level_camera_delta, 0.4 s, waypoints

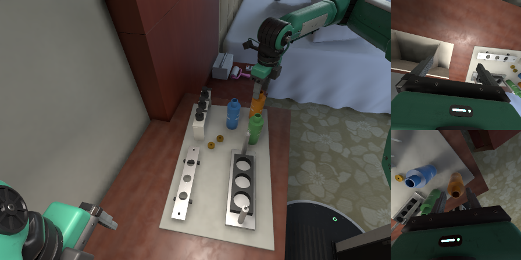R 203 480 557, 0 100 0, 68 0 73, 50. L -191 352 26, 0 100 0, 26 0 97, 110. Camera 1414, -6 78 63, 100 7 0

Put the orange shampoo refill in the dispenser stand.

R500515500500500501500 L500500500500500500500
